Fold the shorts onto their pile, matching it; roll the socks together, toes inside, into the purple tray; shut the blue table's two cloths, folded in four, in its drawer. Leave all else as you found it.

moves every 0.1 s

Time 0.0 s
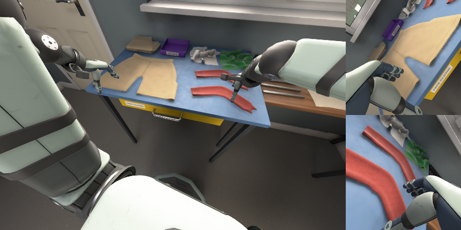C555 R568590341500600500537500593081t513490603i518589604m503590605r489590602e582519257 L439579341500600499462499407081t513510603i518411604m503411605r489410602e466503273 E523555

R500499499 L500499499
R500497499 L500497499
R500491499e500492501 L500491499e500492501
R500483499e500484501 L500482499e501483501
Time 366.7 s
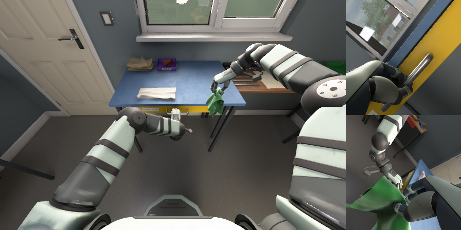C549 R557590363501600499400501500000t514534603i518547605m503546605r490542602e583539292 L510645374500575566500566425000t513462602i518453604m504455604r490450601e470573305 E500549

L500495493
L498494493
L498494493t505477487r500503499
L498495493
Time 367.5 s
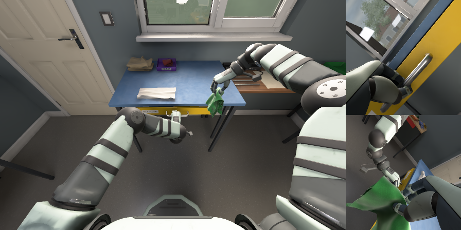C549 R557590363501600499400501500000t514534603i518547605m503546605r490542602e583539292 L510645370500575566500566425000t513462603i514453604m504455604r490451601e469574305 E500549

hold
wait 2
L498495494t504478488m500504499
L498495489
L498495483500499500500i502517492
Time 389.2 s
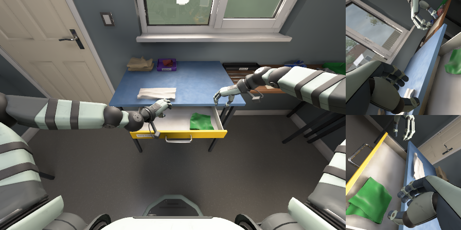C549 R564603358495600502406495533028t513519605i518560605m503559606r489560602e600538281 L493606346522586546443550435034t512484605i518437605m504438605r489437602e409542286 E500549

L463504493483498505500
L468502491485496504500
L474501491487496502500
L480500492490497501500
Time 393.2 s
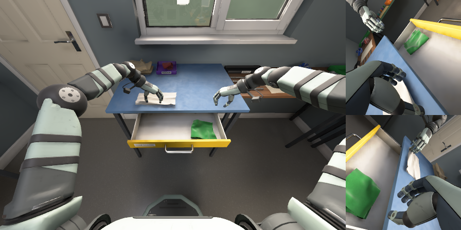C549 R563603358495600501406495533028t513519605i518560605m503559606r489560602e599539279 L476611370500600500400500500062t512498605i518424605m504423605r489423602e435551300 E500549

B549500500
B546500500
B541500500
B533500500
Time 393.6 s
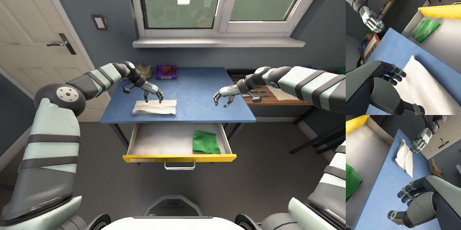C549 R563603357495600501406495533028t513519605i518560605m503559606r489560602e600538278 L476610369500600500400500500062t512498605i518424605m504423605r489423602e435550299 E500549

B524500500
B513500501
hold
hold
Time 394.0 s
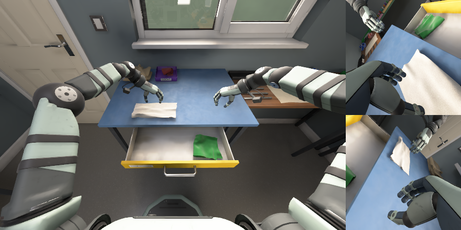C549 R564603357495600502406495533028t513519605i518560605m503559606r489560602e600538280 L476610369500600500400500500062t512498605i518424605m504423605r489423602e434549301 E500549

hold
hold
hold
hold
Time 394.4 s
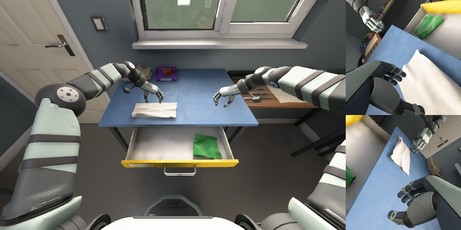C549 R564603357495600501406495533028t513519605i518560605m503559606r489560602e600538281 L476610370500600500400500500062t512498605i518424605m504423605r489423602e435550301 E500549

hold
hold
hold
hold
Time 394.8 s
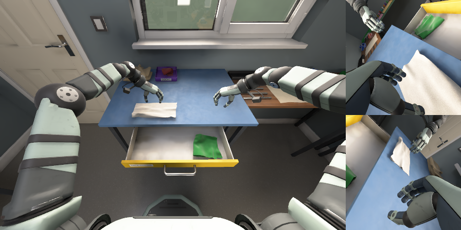C549 R564603357495600502406495533028t513519605i518560605m503559606r489560602e600538281 L476610370500600500400500500062t512498605i518424605m504423605r489423602e435550302 E500549

L499507499
L499513499
L499517498
L499516498
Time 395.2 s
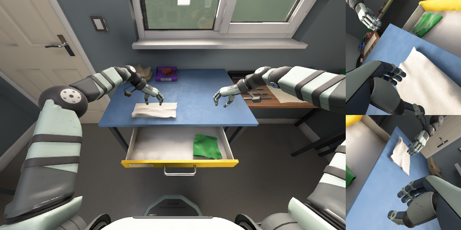C549 R564603357495600502406495533028t513519605i518560605m503559606r489560602e600538281 L476616370500600500400500500062t512498605i518424605m504423605r489423602e435552302 E500549

L499516499
L499516499
L499516499
L499516499
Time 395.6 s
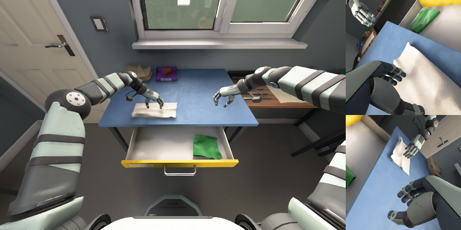C549 R564603357495600502406495533028t513519605i518560605m503559606r489560602e600538281 L476623370500600500400500500062t512498605i518424605m504423605r489423602e435555303 E500549

L499510499
L500503498
hold
hold
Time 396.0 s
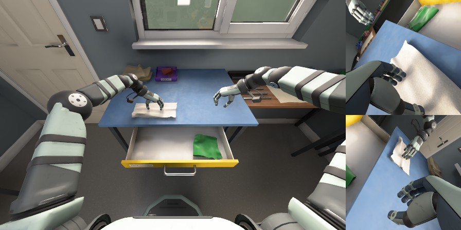C549 R564603357495600502406495533028t513519605i518560605m503559606r489560602e600538281 L476625370500600500400500500062t512498605i518424605m504423605r489423602e434557304 E500549

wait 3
L499501499
L499502499
L500503498
L500503498
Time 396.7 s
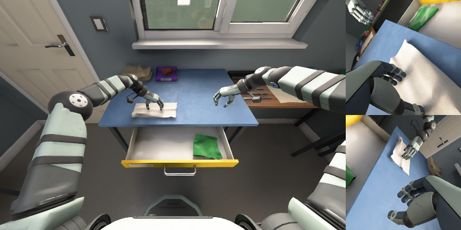C549 R564603357495600502406495533028t513519605i518560605m503559606r489560602e600538281 L476625370500600500400500500062t512498605i518424605m504423605r489423602e435557304 E500549

L500503498
L499503499
Lt501500500
Lm499500501
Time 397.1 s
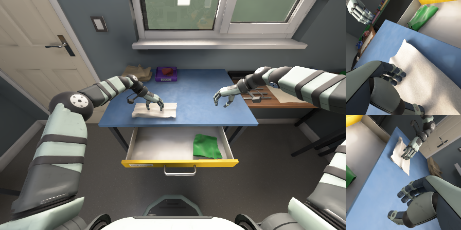C549 R564603357495600502406495533028t513519605i518560605m503559606r489560602e600538281 L476626370500600500400500500062t512498605i518424605m504423605r489423602e435558304 E500549

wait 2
Lt500497500i500503500m500504500r500503500
Lt500496500i500505500m500505500r500505500
Lt500496500m500505500r500505500
L499503498t500496500i500505500m500505500r500505500
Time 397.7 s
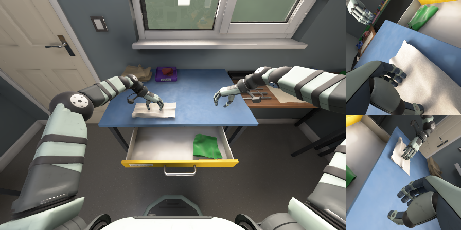C549 R563603358495600502406495533028t513519605i518560605m503559606r489560602e600538281 L476626370500600501400500500056t513496605i518427605m503427605r489428602e435558304 E500549

Lt500495500i500505500m500505500r500505500
Li500505500m500505500r500505500
Lt500495500i500505500m500505500r500505500
Lt500495500i500505500m500505500r500505500
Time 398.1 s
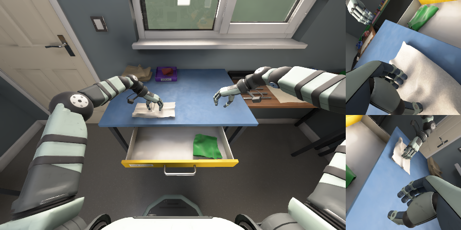C549 R563603357495600502406495533028t513519605i518560605m503559606r489560602e600538281 L476626370500600501400500500048t512493604i518432605m504433605r489434602e435558304 E500549

Lt500495500i500505500m500505500r500505500
Lt500495500i500505500m500505500r500505500
Lt500495500i500505500m500505500r500505500
Lt500495500i500505500m500504500r500505500
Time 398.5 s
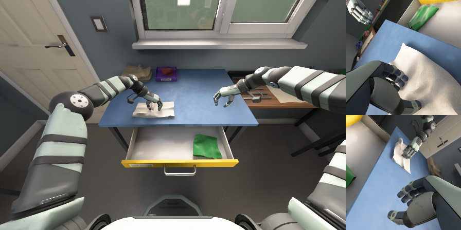C549 R563603358495600502406495533028t513519605i518560605m503559606r489560602e600538281 L476626370500600500400500500039t512489604i517436605m504438605r489440602e435558304 E500549

Lt500495500i500505500m500504500r500505500
Lt500495500i500505500m500504500r500505500
Lt501495500i500505500m500504500r500505500
Lt501495500i500505500m500504500r500505500
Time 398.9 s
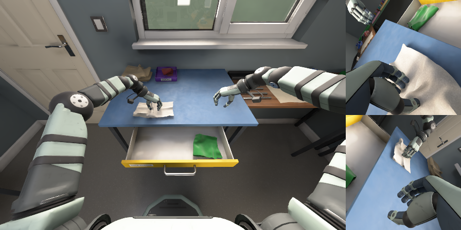C549 R563603358495600502406495533028t513519605i518560605m503559606r489560602e600538281 L476626370500600500400500500031t512485605i517441605m504443605r489446602e435558304 E500549

L499503498t500494500i500505500m500504500r500505500
Lt500494500i500505500m500504500r500505500
Lt500494500i500505500m500505500r500505500
Lt500493500i500506500m500505500r500506500
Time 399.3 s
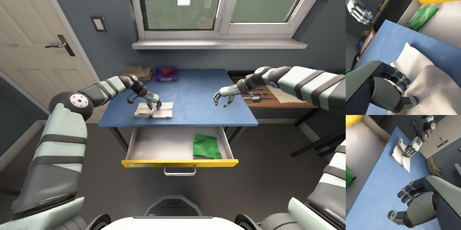C549 R563603358495600502406495533028t513519605i518560605m503559606r489560602e600538281 L476626370500600500400500500021t512481605i517446606m504448605r489453602e435558304 E500549

Lt501493500i500506500m500505500r500506500
Lt501493500i500506500m500505500r500506500
L499503499t501493499i500507499m500505500r500506500
Lt500492499i500507499m500505500
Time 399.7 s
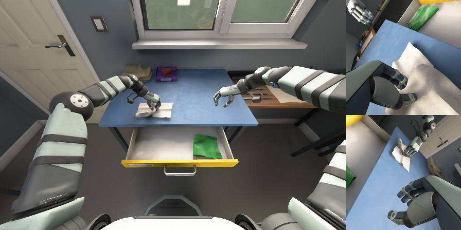C549 R563603358495600502406495533028t513519605i518560605m503559606r489560602e600538281 L476626370500600500400500500009t512475605i518452606m504454605r489460603e435558304 E500549

L499503498t500493499i500507499m500505500
Lt500493500i500506500m500505500
Lt501498500i500506499m500505500
Lt501495499i500503499m500501499
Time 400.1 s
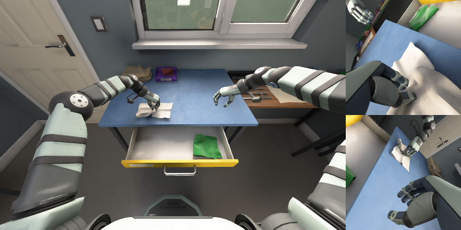C549 R563603357495600502406495533028t513519605i518560605m503559606r489560602e600538281 L476626370500600501400500500004t512473605i518456606m503459606r489461603e435558304 E500549

Lt502487496i499508497m500503498
Lt502481494i499510496m500505497
Lt503478492i499513495m500506497
hold
Lm501506497
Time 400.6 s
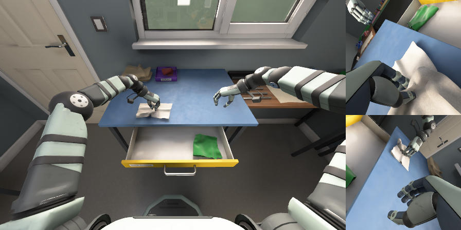C549 R563603357495600502406495533028t513519605i518560605m503559606r489560602e600538281 L476626370500600501400500500001t512472605i520458606m502459605r489461603e435558304 E500549

hold
Lt503478492m502507497
hold
L499503498
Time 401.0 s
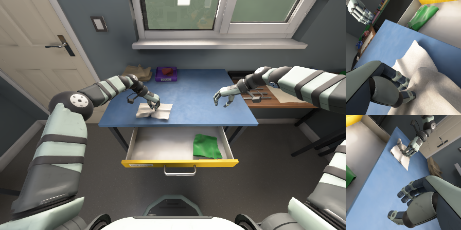C549 R563603357495600502406495533028t513519605i518560605m503559606r489560602e600538281 L476626370500600501400500500001t513472605i521458605m505459606r489461603e435558304 E500549

Lt502478492
hold
hold
hold
hold
hold
hold
L499503498
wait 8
L499504498
hold
L499503498
hold
hold
L499494498
L499488498
L499478498
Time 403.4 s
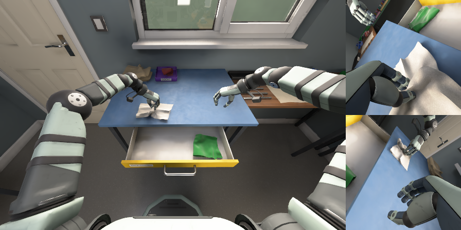C549 R564603357495600502406495533028t513519605i518560605m503559606r489560602e600538281 L476623370500600500400500500001t513472605i521458605m505458606r489461603e435556304 E500549

L499470497
L499466497500500500500
L499466497
L497466497
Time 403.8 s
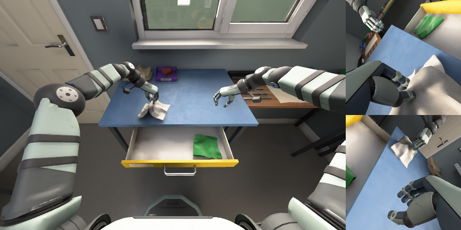C549 R564603357495600502406495533028t513519605i518560605m503559606r489560602e600538281 L476609370500600500400500500001t513472605i521458605m505458606r489461603e434550302 E500549

L495465494
L492464490499500500500
L489465487
L486472485
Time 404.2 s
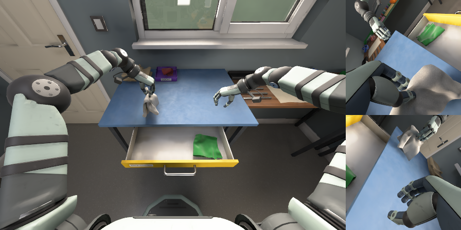C549 R564603357495600502406495533028t513519605i518560605m503559606r489560602e600538281 L473595366500600499400500500001t513472605i521458605m505458606r489461603e432542297 E500549

L485482483
L485491483500500501500
L485497482500500502500
L484499481500500503500
